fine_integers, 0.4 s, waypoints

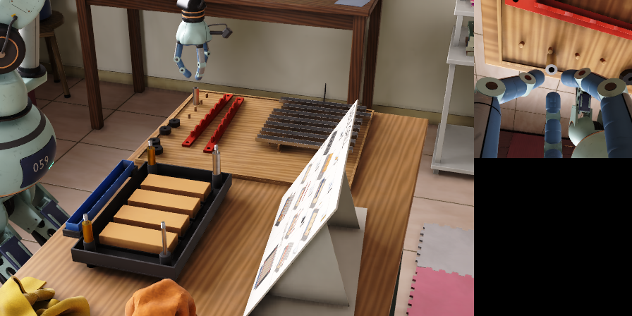R 312 365 884, 0 -1 -100, -26 -96 1, 22, tips 0 -19 146, 16 10 147, -16 10 147. Base. Camera 1010 -1247 1585, -30 82 -48, 94 33 -1
31221,36503,88375,31073,-4154,81,2217,0,-1941,14645,1626,961,14663,-1632,966,14675,0,0,0

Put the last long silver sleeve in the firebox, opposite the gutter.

30930,36573,83564,31140,-4109,86,2206,0,-1951,14645,1615,929,14696,-1660,988,14688,4,-2,1
